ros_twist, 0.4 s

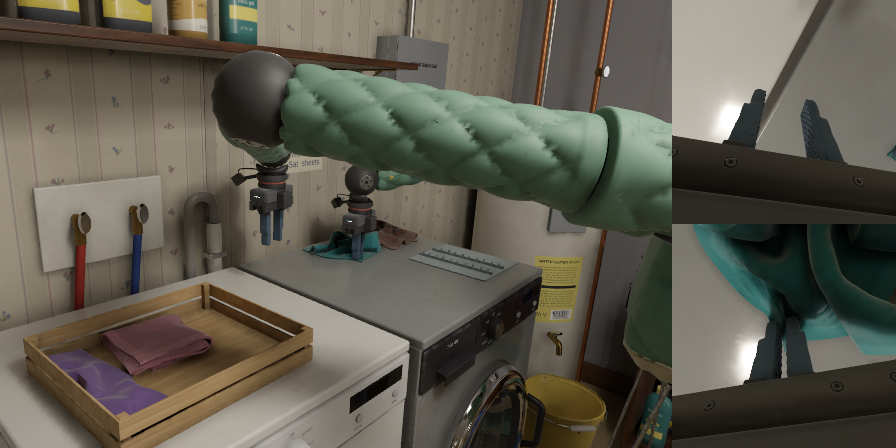R 857 -76 15, 0 0 -100, 22 -98 0, 7. L 893 202 111, 0 0 -100, 25 -97 0, 36. Base. Camera 35 944 449, 64 -72 -26, -74 -67 4

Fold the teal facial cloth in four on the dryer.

right_twist: {linear: {x: 0.001, y: -0.004, z: 0.000}, angular: {x: 0.00, y: 0.00, z: 0.00}}
right_gripper: {position: 0.004}
left_twist: {linear: {x: 0.000, y: 0.000, z: 0.000}, angular: {x: 0.00, y: 0.00, z: 0.00}}
left_gripper: {position: 0.036}
cmd_vel: {linear: {x: 0.000, y: 0.000}, angular: {z: 0.000}}
